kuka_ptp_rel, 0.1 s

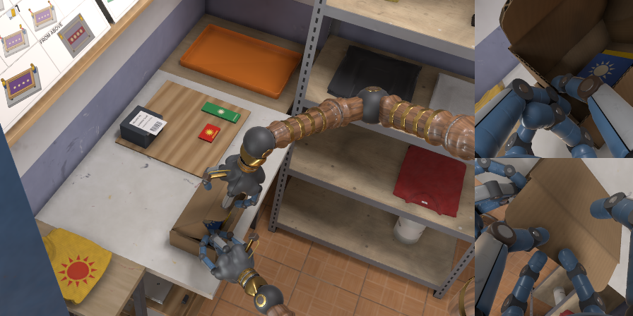R joints 42 64 -86 107 54 -95 151, 699 -139 237, 21 0 -98, -2 -100 0, 25, tips 0 -22 179, 72 0 179, 1 22 179, -27 0 179. L joints 74 12 -109 93 -30 -9 143, 729 -59 121, 87 -48 -14, -45 -87 20, 0, tips 0 9 179, -15 0 152, 0 -8 170, 25 0 113. Torso joints 523. Base. Camera 381 783 1555, 21 -62 -76, -92 -40 7

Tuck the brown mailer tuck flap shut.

R: PTP_REL {A1 1.76, A2 -1.12, A3 -2.29, A4 2.76, A5 -5.13, A6 1.67, A7 1.24}
R: GRIP(25.3)
R: SET_ring({ring_x 1.6, ring_y -0.4, ring_z 0.0})
